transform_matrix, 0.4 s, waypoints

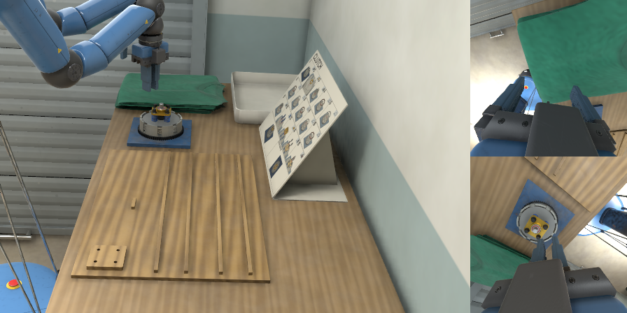R 503 35 161, 0 0 -100, -91 -41 0, 17. L 553 352 137, 0 0 -100, 72 -70 0, 94. Base. Camera 43 -1519 777, 38 80 -46, 91 -40 7
right matrix: 0.406 -0.914 0.002 0.503 -0.914 -0.406 -0.002 0.035 0.003 -0.001 -1.000 0.161; gripper: 0.017
left matrix: 0.696 0.718 -0.002 0.553 0.718 -0.696 0.003 0.352 0.000 -0.004 -1.000 0.137; gripper: 0.094
base: 0.000 0.000 0.000

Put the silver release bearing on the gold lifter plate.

done
